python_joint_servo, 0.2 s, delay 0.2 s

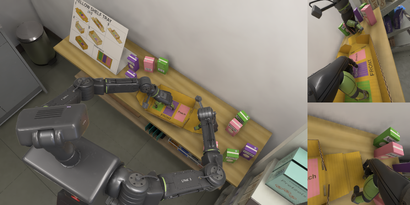R joints 56 45 -68 78 53 -78 77, 526 -307 821, -27 26 -93, 66 -65 -37, 29, tips 16 16 107, 16 77 107, 6 44 75, -10 40 66, -21 39 59. L joints 64 7 -85 57 83 -43 -27, 542 -74 816, 1 0 -100, -34 94 0, 55, tips 14 1 124, 13 -93 125, 6 -43 73, -10 -41 65, -21 -39 58. Torso joints 458. Base. Camera -56 -364 2116, 41 24 -88, 49 -87 -1
right.servo_j([0.975, 0.789, -1.191, 1.369, 0.925, -1.366, 1.352])
right.gripper.move(0.029)
right.move_thumb(0.016, 0.016, 0.107)
right.move_index(0.016, 0.077, 0.107)
right.move_middle(0.006, 0.044, 0.075)
right.move_ring(-0.010, 0.040, 0.066)
right.move_little(-0.021, 0.039, 0.059)
left.servo_j([1.122, 0.126, -1.482, 1.000, 1.450, -0.754, -0.476])
left.gripper.move(0.055)
left.move_thumb(0.014, 0.001, 0.124)
left.move_index(0.013, -0.093, 0.125)
left.move_middle(0.006, -0.043, 0.073)
left.move_ring(-0.010, -0.041, 0.065)
left.move_little(-0.021, -0.039, 0.058)
torso.move(0.458)
base.move(0.000, 0.000, 0.000)

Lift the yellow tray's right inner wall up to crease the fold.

right.servo_j([0.900, 0.920, -1.122, 1.526, 1.016, -1.150, 1.172])
right.gripper.move(0.030)
left.servo_j([1.106, 0.103, -1.498, 0.952, 1.451, -0.766, -0.493])
left.gripper.move(0.053)
left.move_thumb(0.015, -0.001, 0.125)
left.move_index(0.015, -0.093, 0.126)
left.move_middle(0.006, -0.044, 0.073)
left.move_ring(-0.010, -0.041, 0.064)
